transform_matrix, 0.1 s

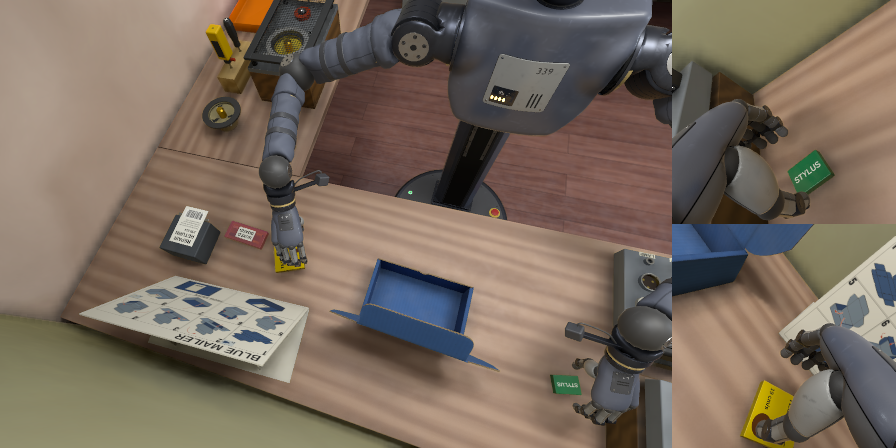R 495 -396 106, 0 0 -100, 92 40 0, 75, tips 15 2 125, 21 92 126, 4 92 125, -13 93 122, -28 94 107. L 611 293 76, 0 0 -100, -99 -17 0, 66, tips 15 -6 124, 21 -87 125, 4 -87 125, -12 -88 122, -28 -90 109. Base. Camera 716 -125 929, -33 -23 -91, -33 94 -11
right matrix: -0.402 0.916 0.003 0.495 0.916 0.402 0.000 -0.396 -0.001 0.003 -1.000 0.106; gripper: 0.075; thumb: 0.015 0.002 0.125; index: 0.021 0.092 0.126; middle: 0.004 0.092 0.125; ring: -0.013 0.093 0.122; little: -0.028 0.094 0.107
left matrix: 0.172 -0.985 -0.001 0.611 -0.985 -0.172 -0.004 0.293 0.004 0.002 -1.000 0.076; gripper: 0.066; thumb: 0.015 -0.006 0.124; index: 0.021 -0.087 0.125; middle: 0.004 -0.087 0.125; ring: -0.012 -0.088 0.122; little: -0.028 -0.090 0.109
base: 0.000 0.000 0.000

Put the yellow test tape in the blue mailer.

right matrix: -0.410 0.912 0.004 0.498 0.912 0.410 0.000 -0.405 -0.002 0.003 -1.000 0.101; gripper: 0.082; thumb: 0.015 -0.002 0.125; index: 0.021 0.096 0.126; middle: 0.004 0.096 0.125; ring: -0.012 0.097 0.122; little: -0.028 0.096 0.107
left matrix: 0.172 -0.985 -0.001 0.611 -0.985 -0.172 -0.003 0.293 0.003 0.002 -1.000 0.076; gripper: 0.067; index: 0.021 -0.088 0.125; ring: -0.012 -0.087 0.122
